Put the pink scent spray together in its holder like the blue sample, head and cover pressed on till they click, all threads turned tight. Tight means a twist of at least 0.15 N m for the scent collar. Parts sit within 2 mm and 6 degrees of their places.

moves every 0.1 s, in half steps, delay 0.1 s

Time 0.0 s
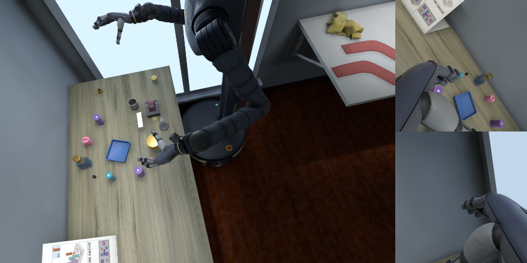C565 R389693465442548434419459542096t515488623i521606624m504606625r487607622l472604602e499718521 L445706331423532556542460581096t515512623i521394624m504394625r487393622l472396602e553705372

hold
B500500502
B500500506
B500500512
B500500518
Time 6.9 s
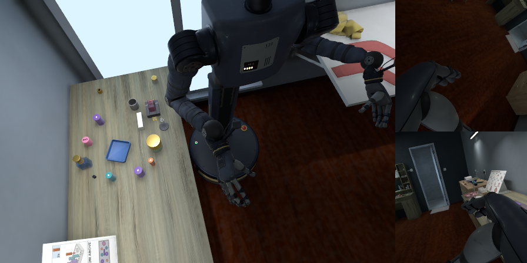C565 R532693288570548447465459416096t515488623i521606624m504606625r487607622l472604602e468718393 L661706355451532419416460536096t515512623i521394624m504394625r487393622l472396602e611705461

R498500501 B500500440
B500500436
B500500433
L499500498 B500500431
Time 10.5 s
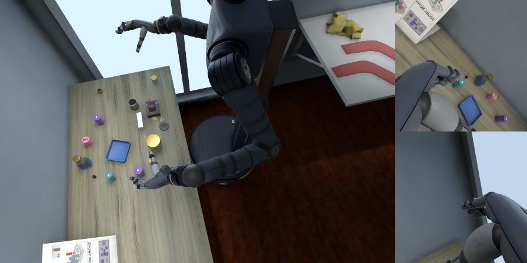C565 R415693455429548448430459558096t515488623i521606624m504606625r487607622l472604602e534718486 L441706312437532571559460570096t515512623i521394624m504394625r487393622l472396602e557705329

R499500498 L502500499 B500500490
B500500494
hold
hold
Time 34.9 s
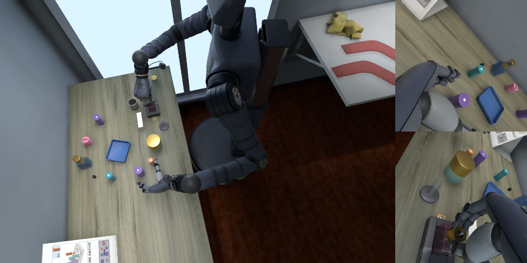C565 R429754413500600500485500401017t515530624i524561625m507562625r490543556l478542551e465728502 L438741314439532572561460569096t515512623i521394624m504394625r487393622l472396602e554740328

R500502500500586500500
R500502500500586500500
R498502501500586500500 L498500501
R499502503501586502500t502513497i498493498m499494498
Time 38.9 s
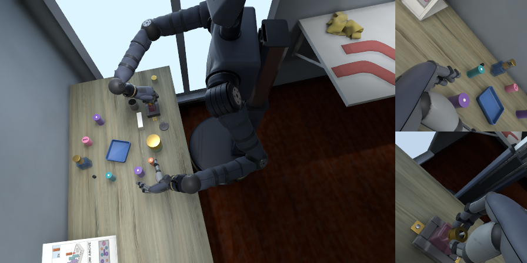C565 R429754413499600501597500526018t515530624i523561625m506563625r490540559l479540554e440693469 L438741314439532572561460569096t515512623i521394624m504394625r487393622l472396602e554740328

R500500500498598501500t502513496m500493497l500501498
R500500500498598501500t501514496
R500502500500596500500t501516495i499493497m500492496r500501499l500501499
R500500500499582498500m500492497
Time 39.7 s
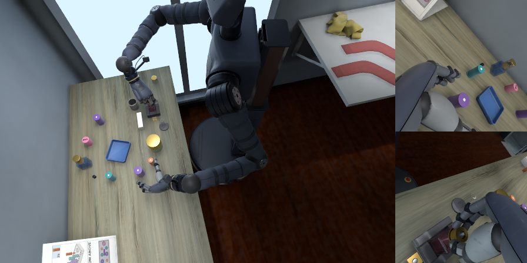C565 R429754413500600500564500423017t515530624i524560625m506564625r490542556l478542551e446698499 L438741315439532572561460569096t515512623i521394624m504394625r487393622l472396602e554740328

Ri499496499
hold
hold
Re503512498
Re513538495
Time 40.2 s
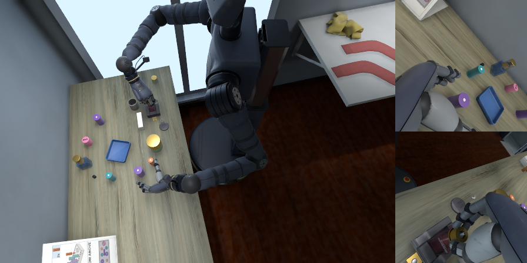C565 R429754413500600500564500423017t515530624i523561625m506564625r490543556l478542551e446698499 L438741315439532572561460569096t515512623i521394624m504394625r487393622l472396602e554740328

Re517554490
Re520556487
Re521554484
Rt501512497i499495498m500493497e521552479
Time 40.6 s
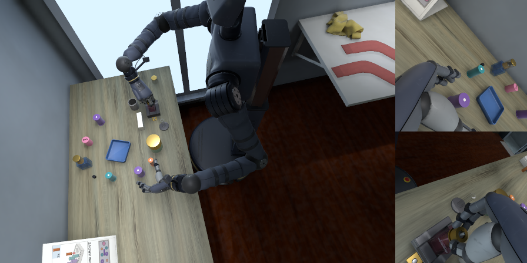C565 R429754413500600500564500423017t515530624i523561625m506564625r490543556l478542551e449708497 L438741315439532572561460569096t515512623i521394624m504394625r487393622l472396602e554740328

Rt501510497e523552476
Rt501512497e520542478
Rt501511497i500497499m500494498
hold
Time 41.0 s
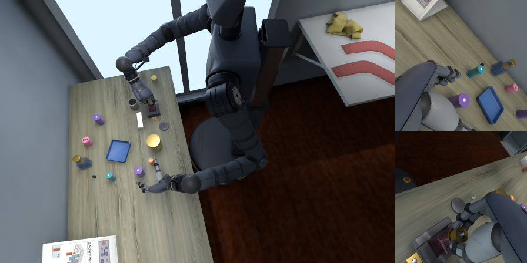C565 R429754413500600500564500423017t515529624i523560625m506563625r490543556l478542551e454719493 L438741314439532572561460569096t515512623i521394624m504394625r487393622l472396602e554740328

R500500500
hold
hold
R500500500500526500500
R500500500500552500500
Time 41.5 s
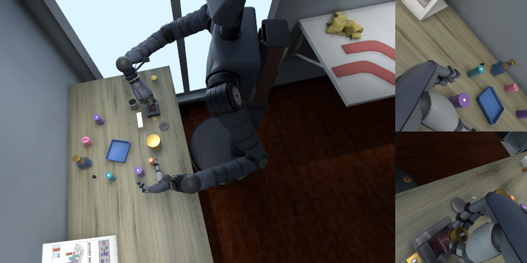C565 R429754413500600500564500423017t515530624i524561625m506564625r490543556l478542551e454719493 L438741315439532572561460569096t515512623i521394624m504394625r487393622l472396602e554740328

R500500500500574500500
R500502500500590500500
R500502500500596500500i499496499m500493497
R500502500500598500500t501513497i499495499m500492497e545534523
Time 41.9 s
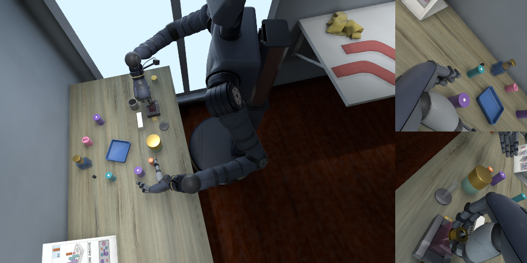C565 R429754413500600500516500401017t515530624i524561625m506564625r490543556l478542551e461724501 L438741315439532572561460569096t515512623i521394624m504394625r487393622l472396602e554740328

R500502500500598500500t501515496i499494498m500491496
R499502503500598500500 L498500501
R497502502500598500500
R496502500500598500500
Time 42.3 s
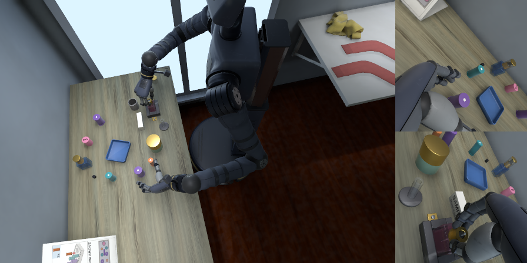C565 R429754413501600500446500416016t515530624i524560625m507564625r490543556l478542551e470732503 L438741315439532572561460569096t515512623i521394624m504394625r487393622l472396602e554740328

R498502501503598501500
R498502501503596501500t501512497i499496499m499493498
R498500501500584500500t500504499i500499500m500498499
R498500501500560500500t500499500i500501500m500501500
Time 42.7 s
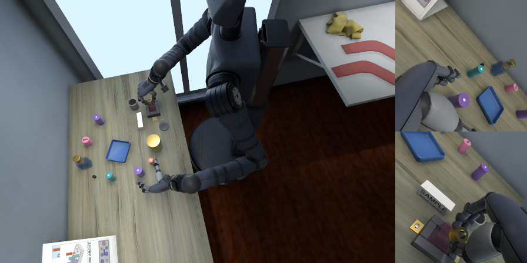C565 R429754413500600499404500474017t515530624i524560625m507564625r490543556l478542551e475741489 L438741315439532572561460569096t515512623i521394624m504394625r487393622l472396602e553740328

R498502501503510501500t500498500i500502500m500502500 L500500500
R500502500503462501500t500497500i500503500m500503500
R498500501500428500500t500496500i500504500m500504500
R498500501500410500500t500495500i500508500m500504500r500498504l501498502
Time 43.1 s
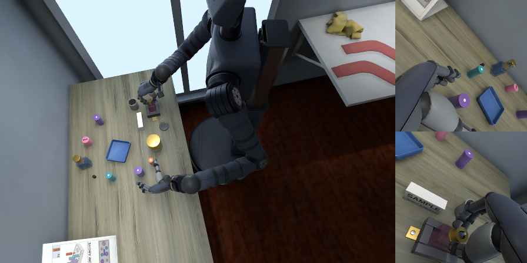C565 R429754413500600500401500486022t515527624i524562625m507566625r490543556l478542551e475742485 L438741314439532572561460569096t515512623i521394624m504394625r487393622l472396602e553740328

R500498500500404500500m500503500r500499503l500499503
R502498499497404499500t500498500r500498507l500498506
R500498500497404499500r500499504
R500498500497404499500l500500503
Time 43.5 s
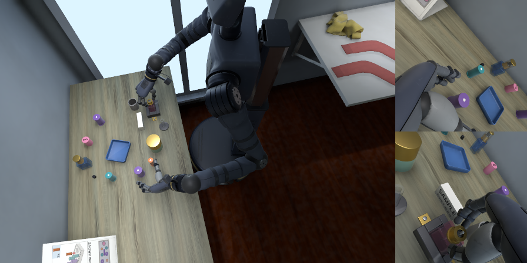C565 R429755413500600501433501426032t515523624i524570625m507570625r490541560l478540555e472734500 L438741315439532572561460569096t515512623i521394624m504394625r487393622l472396602e553740328

R500498500497404499500r500500502l501500502
R498496501497404499500
R498496501497404499500r500500502
R499498498497404499500r500500502l500500501
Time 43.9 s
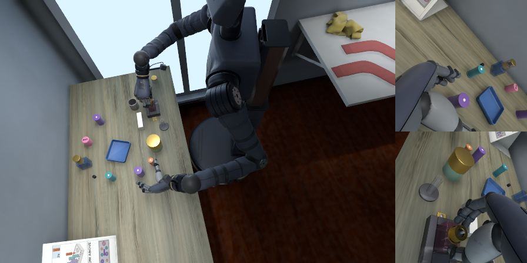C565 R429755413500600501498501400033t515522624i524570625m507571625r490540564l479539558e463725504 L438741315439532572561460569096t515512623i521394624m504394625r487393622l472396602e554740328

R499498498499406498500
R500498500500406500500t500504500i499497500m500496500
R500498500498404501500t500505500
R502498499500408500500t500505500i500496500m500496500e453448437
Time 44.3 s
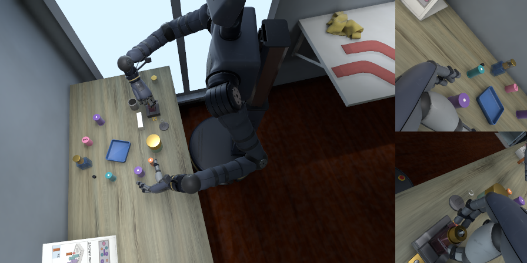C565 R429754413500600501565501424031t515523624i524570625m507570625r490540565l479539559e453718493 L438741314439532572561460569096t515512623i521394624m504394625r487393622l472396602e554740328

R500498500500420500500t500504500i500497500m500496500e454434450
R498500501500438500500t500504500i500497500m500496500e464436463
R498500501500466500500t500499500i500496500m500495500
R500500500500488500500t500499500m500501500
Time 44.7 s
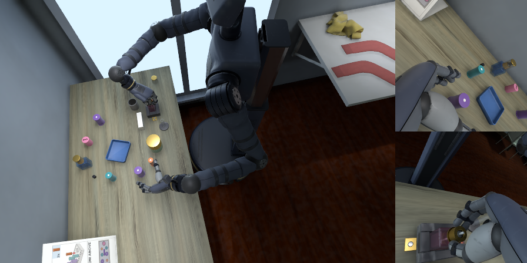C565 R429754413500600500597500474022t515528624i524565625m507564625r490540566l479539559e444706482 L438741314439532572561460569096t515512623i521394624m504394625r487393622l472396602e553740328

R501500502i500496500
R501500502500506500500i500498500
R500500500500526500500t500507498m499496499
R500502500500550500500t501511498i499497499m499493499r500500497l501500497e511508544
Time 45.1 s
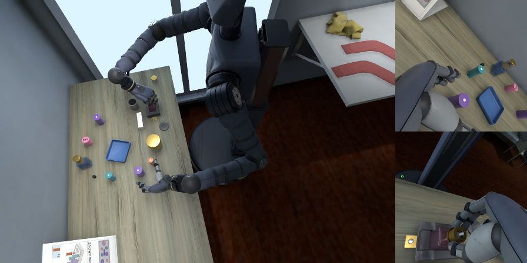C565 R429754413500600500598500478022t515527625i524562625m507565625r490540566l479539559e444705481 L438741314439532572561460569096t515512623i521394624m504394625r487393622l472396602e554740328

R500502500500574500500t501508498i499498499m500495499
R500500500500588500500t501508498i499496498m500495498r500500497e534532573
R500500500500594500500t501510497i499495498m500495498r500500497l500500498
R498500501498594501500t501511497i499494498m500494497l500500498
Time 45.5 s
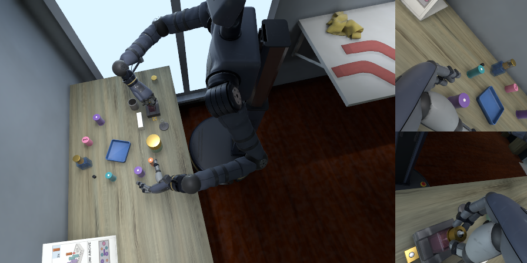C565 R429754413500600501574500433018t515529624i524562625m506563625r490540563l479539557e448709493 L438741314439532572561460569096t515512623i521394624m504394625r487393622l472396602e553740328

R498500501498594501500t501513496m500493497r500500497l500500498
R500500500500594500500t502514496i499493498m500492497r500500497l501501498
R500500500500594500500t502515496l500501498
R500502500500596500500m499492497r499501498l500501498
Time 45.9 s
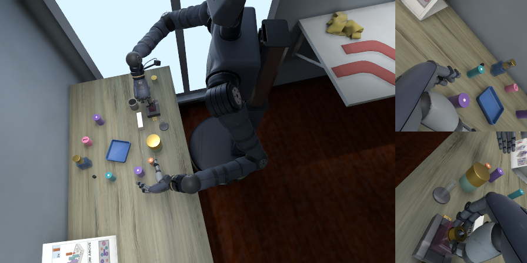C565 R429754413500600501512501401018t515530624i524562625m507563625r491540559l479540554e456713507 L438741314439532572561460569096t515512623i521394624m504394625r487393622l472396602e553740328

R500500500500596500500l500501498
R500500500500594500500
R499500498500596500500r500501499l500501499
R497500499500596500500
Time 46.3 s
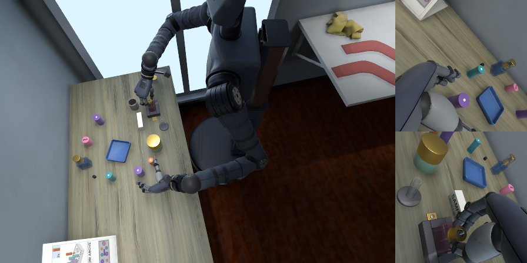C565 R429754413501600500444501417017t515530624i524562625m506563625r490541557l479541552e462719510 L438741315439532572561460569096t515512623i521394624m504394625r487393622l472396602e553740328

R497500499500596500500
R497500499501594502500t501511497i499494498m500494498r500501499e495536425
R498500501503582501500t500504499i500498499m500498499r500501500
R498500501503560501500t500499500i500501500m500501500r500499500
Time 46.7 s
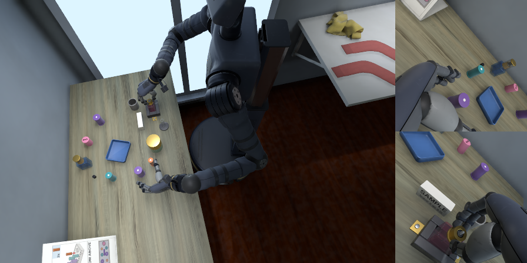C565 R429754413500600499403500474017t515530624i524562625m506563625r490542556l478542551e464729497 L438741315439532572561460569096t515512623i521394624m504394625r487393622l472396602e553740328

R500500500502510499500t500498500i500502500m500502500
R500502500502462499500t501497500i500504500m500503500
R499502503502430499500t501497500i500505500m500504500e494464567
R501500502500412500500t501495500i500505500m500506500r500499502l501498503
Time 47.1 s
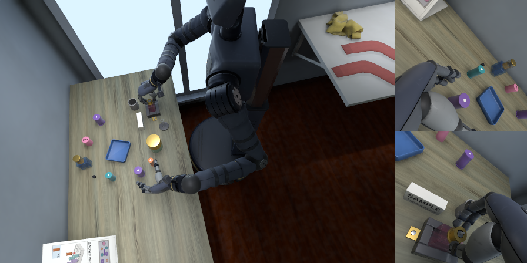C565 R429755413500600500401500485023t515527624i524564625m506565625r490541556l478542551e463730494 L438741314439532572561460569096t515512623i521394624m504394625r487393622l472396602e553740328

R500500500500404500500t500497500i500504500r500499506l500499503
R502500499500404500500r500499505l500498505
R502500499499404498500
R500500500499404498500i500501501r500500502l500500503
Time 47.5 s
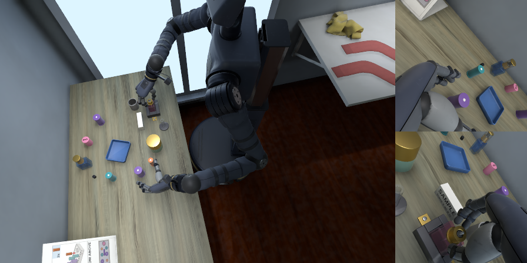C565 R429755413500600501433501426032t515523624i524570625m506571625r490540561l478540555e462720508 L438741315439532572561460569096t515512623i521394624m504394625r487393622l472396602e553740328

R498498501497404499500r500500502l500500502
R498498501497404499500r500500502
R500498500499406498500r500500502l501500501
R500498500499406498500l501500501
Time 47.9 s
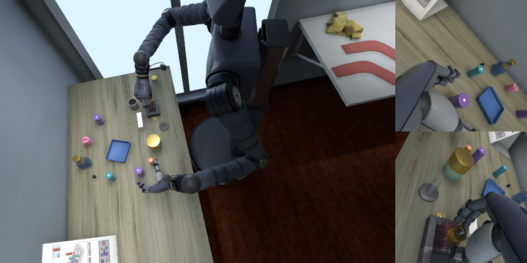C565 R429755413500600501499501400033t515523624i524571626m506571625r490540564l478539558e456710510 L438741315439532572561460569096t515512623i521394624m504394625r487393622l472396602e554740328

R500498500499404498500r500500502
R500500500500404500500t500504500i500495500m501496500r500501501l500500501
R500500500500404500500i500494500
R500500500500408500500t500504500i500494499m500496500
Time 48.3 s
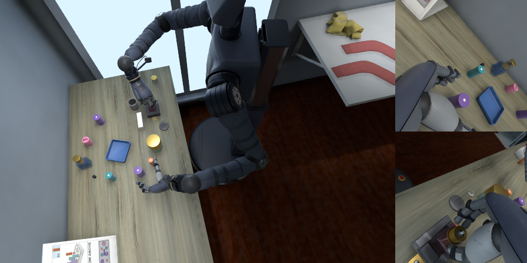C565 R429755413500600501565501424031t515524624i524570626m506570625r490540566l479539559e449707497 L438741315439532572561460569096t515512623i521394624m504394625r487393622l472396602e554740328

R500498500500420500500t500504500i500494499m500495500
R500498500500438500500t500504500i500495500
R498500501500466500500t500504500m500495500
R498502501500488500500t499500500i499500500m499500500
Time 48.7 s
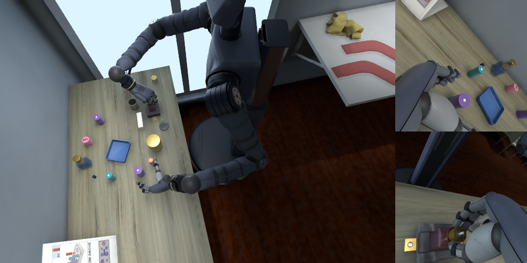C565 R429754413500600500597500474020t515528624i524562625m506564625r490540566l479540559e444704482 L438741314439532572561460569096t515512623i521394624m504394625r487393622l472396602e554740328

Rt500506498i499497499m500498499l500500499
Rt501513497i499494498m500495498r500500497l500500497
R500500500t501517495i499491497m500492497
Rr500500497l501501497
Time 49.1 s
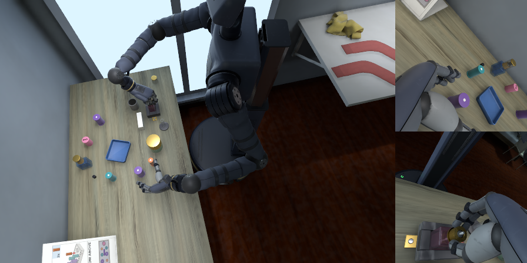C565 R429754413500600500598500479018t516529624i524562625m506563625r490540565l478540558e443704481 L438741314439532572561460569096t515512623i521394624m504394625r487393622l472396602e554740328

R500500500500514500500t501516495i498491497m500491497r500500497l501501498
R500500500501538502500l501501498e507504533
R500500500501554502500r500500497l500500498
R500500500500556500500l500500498
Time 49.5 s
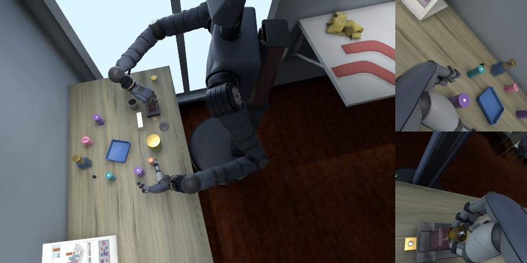C565 R429754413500600500594500466017t515530624i524561625m507563625r490540561l479541555e444704484 L438741314439532572561460569096t515512623i521394624m504394625r487393622l472396602e553740328

R500500500499556498500r500501497l500500498
R500500500498558501500
R500500500498546501500r499501498l500501498e514504542
R500500500500522500500
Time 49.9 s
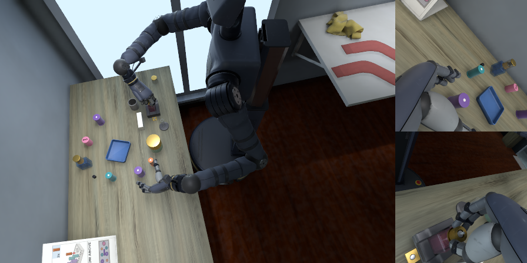C565 R429754413500600500571500430017t515530624i524561625m507563625r491541558l479541553e448708495 L438741314439532572561460569096t515512623i521394624m504394625r487393622l472396602e554740328

hold
Rr500501499
hold
Re507516496
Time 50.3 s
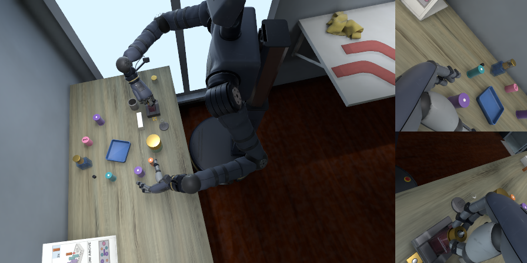C565 R429754413500600500564500423017t515530624i524561625m507563625r490542557l478542551e449707497 L438741314439532572561460569096t515512623i521394624m504394625r487393622l472396602e554740328

Re517538489
Re522550481
Re524554477
Re526554472
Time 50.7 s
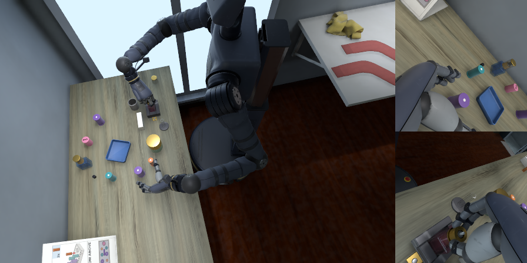C565 R429754413500600500564500423017t515530624i524561625m507563625r490542556l478542551e452714495 L438741314439532572561460569096t515512623i521394624m504394625r487393622l472396602e554740328

Re525552468
Re528548464
Re527544462
hold
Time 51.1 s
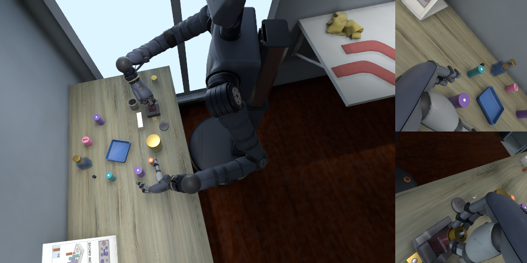C565 R429754413500600500564500423017t515530624i524561625m507563625r490542556l478542551e457725488 L438741314439532572561460569096t515512623i521394624m504394625r487393622l472396602e553740328

Re506510490
hold
hold
R500500500500526500500e505496529
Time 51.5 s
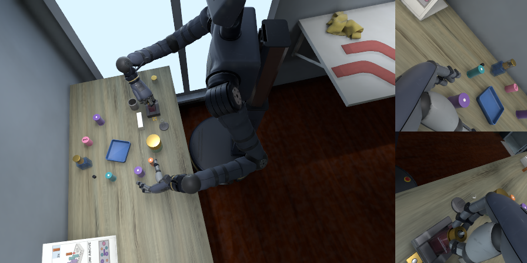C565 R429754413500600500564500423017t515530624i524561625m507563625r490542556l478542551e460729485 L438741314439532572561460569096t515512623i521394624m504394625r487393622l472396602e553740328

R500502500500552500500
R500502500500570500500
R500502500500582500500
R500502500500588500500
